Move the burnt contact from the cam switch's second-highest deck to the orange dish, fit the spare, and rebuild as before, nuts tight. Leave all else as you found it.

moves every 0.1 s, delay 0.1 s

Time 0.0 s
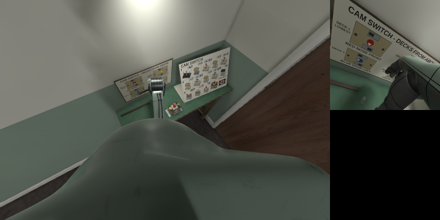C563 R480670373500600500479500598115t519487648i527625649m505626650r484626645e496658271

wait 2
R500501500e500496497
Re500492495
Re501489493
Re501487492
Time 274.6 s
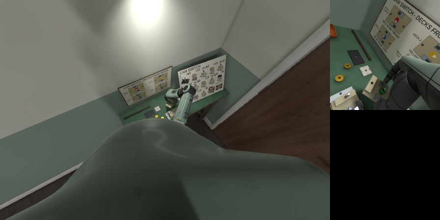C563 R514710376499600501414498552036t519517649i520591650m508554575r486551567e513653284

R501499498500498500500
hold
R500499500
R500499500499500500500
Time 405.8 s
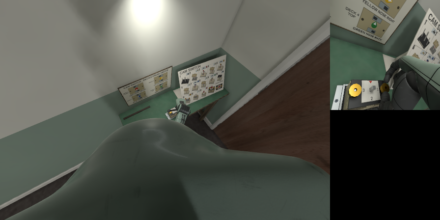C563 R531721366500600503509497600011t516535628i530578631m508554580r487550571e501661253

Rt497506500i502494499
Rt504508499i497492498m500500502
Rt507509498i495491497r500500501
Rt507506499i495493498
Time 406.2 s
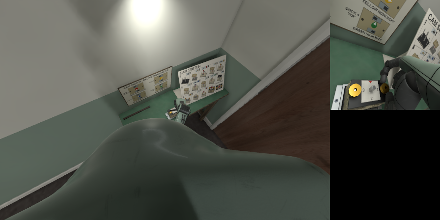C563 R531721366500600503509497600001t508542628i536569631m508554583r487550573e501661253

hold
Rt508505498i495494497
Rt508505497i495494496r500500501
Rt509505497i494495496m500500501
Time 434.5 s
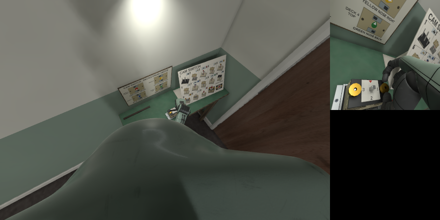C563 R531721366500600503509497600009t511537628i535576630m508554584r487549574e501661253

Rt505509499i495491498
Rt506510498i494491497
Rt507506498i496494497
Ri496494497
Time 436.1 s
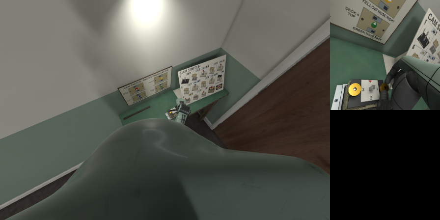C563 R531721366500600503509497600011t522535628i524577630m508554584r487549574e501661253

Rt487502500i512496500
Rt490504500i509495500
Rt496506500i503494499
Rt503508499i497492498
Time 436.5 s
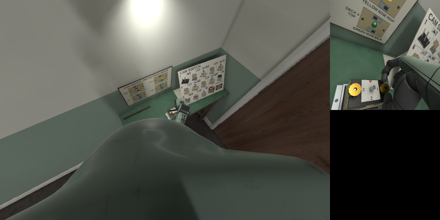C563 R531721366500600503509497600008t509537628i537574630m508554584r487549574e501661253

Rt506510498i494491497
Rt507506499
Rt507506498
Rt508505497i496494497
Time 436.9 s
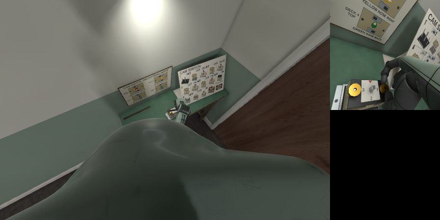C563 R531721366500600503509497600001t510542629i535570630m508554584r487549574e501661254

Rt508505497i495494497
Rt509505496i494495496
Rt510506496i495495496
Rt509507496i495494496
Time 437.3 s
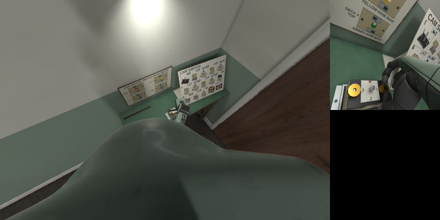C563 R531721366500600503509497600005t513539629i531572631m508554584r487549574e501661254

Rt509507497i496493497
hold
Rt503499499i498500499
Rt502499499i500503500
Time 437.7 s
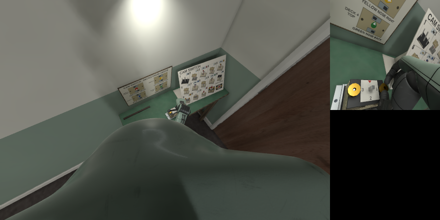C563 R531721366500600503509497600008t521537629i524574631m508554584r487549574e501661254

Rt501498499i500505500
Rt498498500i503503500
Rt492499500i507500500
Rt487502500i511497500
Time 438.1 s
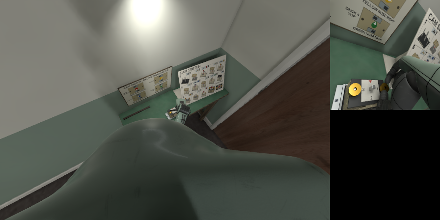C563 R531721366500600503509497600012t522535628i525578630m508554584r487549574e501661254

Rt488504500i511495500
Rt493505500i506494500
Rt501507499i500493498
Rt506509498i495491497
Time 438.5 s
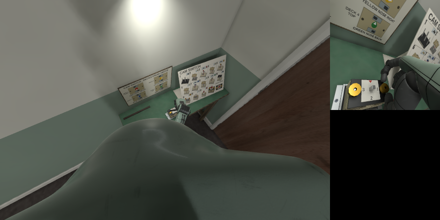C563 R531721366500600503509497600006t508538628i538573630m508554584r487549574e501661253

Rt507509498i495491497
Rt507506499i495494498
Rt508506498i495494497
Rt508505497i494494496
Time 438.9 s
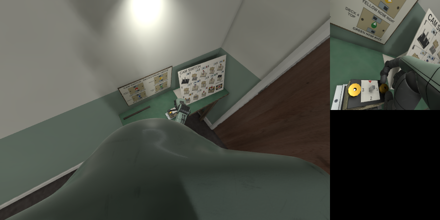C563 R531721366500600503509497600001t510542629i536570631m508554584r487549574e501661254

Rt509506496i494494495
Rt509506496i494494496
Rt509507496i495494496
Rt508508496i496493496
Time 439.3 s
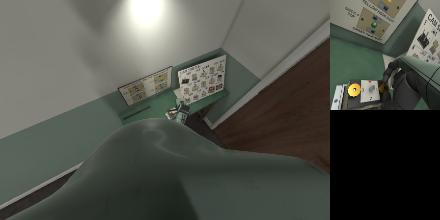C563 R531721366501600503509497600007t515538629i530573631m508554584r487549574e501661254

Rt507508496i497493496
hold
Rt502499499i499502499
Rt501497499i500505499
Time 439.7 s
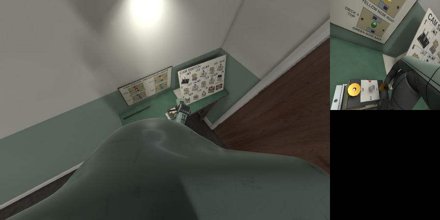C563 R531721366500600503509497600007t522537628i524574631m508554584r487549574e501661254

Rt499497500i502505500
Rt494499500i506502500
Rt489501500i510498500
Rt487503500i512495500
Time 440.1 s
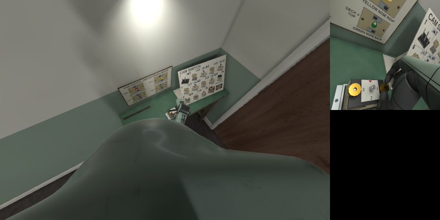C563 R531721366500600503509497600012t521535628i526578630m508554584r487549574e501661253

Rt491504500i508494500
Rt498506500i502493499
R500500500t504508499i496492498
Rt506510498i494491497
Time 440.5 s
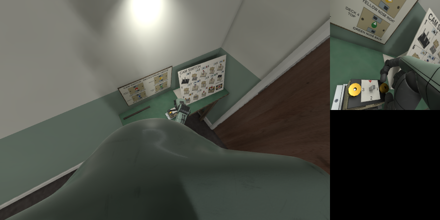C563 R531721366500600503509497600004t508539628i538572630m508554584r487549574e501661253

Rt506506499i495494498
Rt507505498
Rt508505497i495494496
Rt508505497i495494496
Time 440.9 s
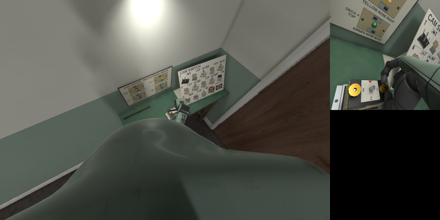C563 R531721366501600503509497600002t511541629i535571631m508554584r487549574e501661254

Rt508505497i494494496
Rt508506497i494494496
Rt508507496i495494496
Rt507507496i496493496
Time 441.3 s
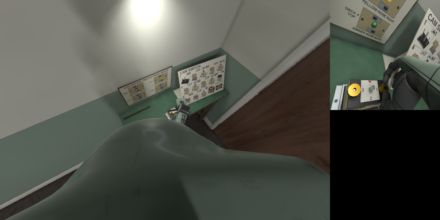C563 R531721366500600503509497600006t517538629i529573631m508554584r487549574e501661254

Rt506507496i498493496
Rt503499499i499501499
Rt502498499i500504499
Rt501497500i501505500
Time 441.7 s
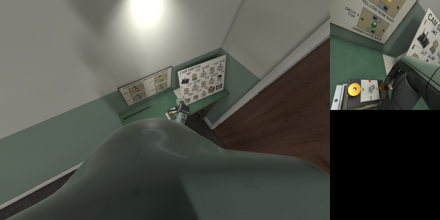C563 R531721366500600503509497600008t522537628i524574630m508554584r487549574e501661254

Rt497498500i504503500
Rt491500500i509500500
Rt487502500i512496500
Rt488504500i510495500
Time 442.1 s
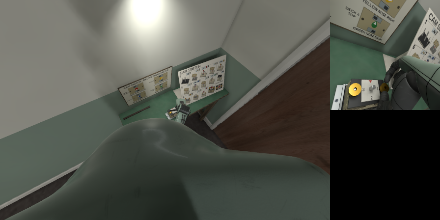C563 R531722366500600503509497600012t519535628i529578630m508554584r487549575e501661253

Rt494505500i504494499
Rt502508499i498492498
Rt506510498i494491497
Rt507507499i495493498
